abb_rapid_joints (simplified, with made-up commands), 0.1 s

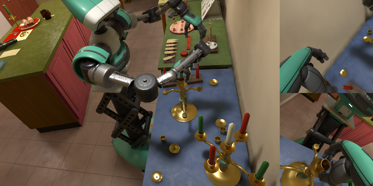R joints 84 25 -83 77 117 -109 -111, 412 -74 286, -2 0 -100, -99 17 2, 36, tips 15 22 124, 24 72 126, 6 72 125, -10 40 66, -21 39 60. L joints 63 51 -41 117 63 -89 31, 479 165 399, 1 1 -100, -94 35 0, 73, tips 14 -3 124, 24 -91 126, 6 -91 125, -10 -40 66, -22 -39 59. Torso joints 343. Base. Camera 503 -861 1022, -29 65 -70, 96 20 -22
T_ROB_R: MoveAbsJ [84.2,24.7,-82.8,77.4,117.0,-108.9,-111.3], v10, fine, tool0;
T_ROB_R: g_MoveTo 35.7;
T_ROB_R: Set_thumb [14.8,21.6,124.0];
T_ROB_R: Set_index [23.6,72.1,125.6];
T_ROB_R: Set_middle [6.2,72.5,125.1];
T_ROB_R: Set_ring [-9.7,40.0,66.0];
T_ROB_R: Set_little [-20.9,39.1,60.0];
T_ROB_L: MoveAbsJ [63.2,51.2,-40.8,117.4,63.3,-89.4,30.7], v10, fine, tool0;
T_ROB_L: g_MoveTo 73.3;
T_ROB_L: Set_thumb [14.5,-2.6,124.4];
T_ROB_L: Set_index [24.2,-90.8,126.0];
T_ROB_L: Set_middle [6.2,-90.9,125.4];
T_ROB_L: Set_ring [-9.9,-40.3,66.2];
T_ROB_L: Set_little [-21.7,-39.1,59.2];
Set_torso [343.0];
Set_base [0.0,0.0,0.0];

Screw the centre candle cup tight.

T_ROB_R: MoveAbsJ [84.2,25.0,-82.7,77.7,117.1,-108.7,-110.8], v20, fine, tool0;
T_ROB_R: g_MoveTo 33.2;
T_ROB_R: Set_thumb [14.8,24.1,124.1];
T_ROB_R: Set_index [23.6,68.1,125.6];
T_ROB_R: Set_middle [6.1,69.5,125.1];
T_ROB_R: Set_ring [-9.7,40.0,65.9];
T_ROB_R: Set_little [-21.0,39.2,59.5];
T_ROB_L: MoveAbsJ [63.2,51.2,-40.8,117.4,63.2,-89.5,30.7], v10, fine, tool0;
T_ROB_L: Set_thumb [14.6,-1.9,124.4];
T_ROB_L: Set_index [24.2,-91.5,125.9];
T_ROB_L: Set_middle [6.1,-90.7,125.4];
T_ROB_L: Set_ring [-9.9,-40.5,66.0];
T_ROB_L: Set_little [-21.5,-39.1,59.3];
